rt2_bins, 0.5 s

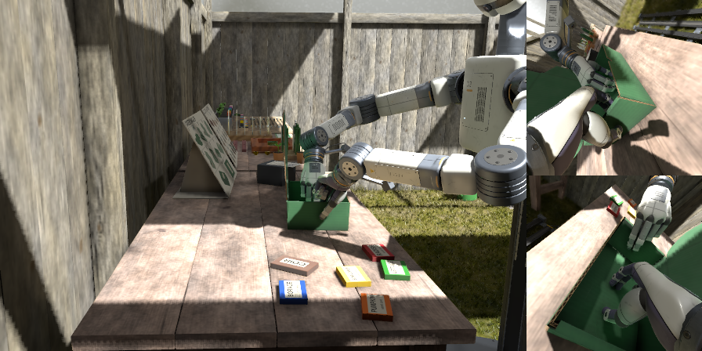R 561 -64 17, 1 0 -100, 10 100 0, 42, tips 16 19 124, 24 76 125, 6 76 125, -10 40 65, -21 39 58. L 572 102 47, 41 -15 -90, 10 99 -12, 22, tips 13 -32 122, 24 -69 126, 7 -69 126, -10 -42 57, -23 -42 52. Base. Camera 788 1378 428, -4 -98 -21, -100 4 0

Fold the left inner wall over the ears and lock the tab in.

0 128 128 128 128 128 128 136 128 128 128 128 128 128 128 128 128 128 128 128 128 128 128 128 127 128 160 125 128 204 128 127 128 127 129 128 128 128 128 128 128 128 128 128 128 128 128 128
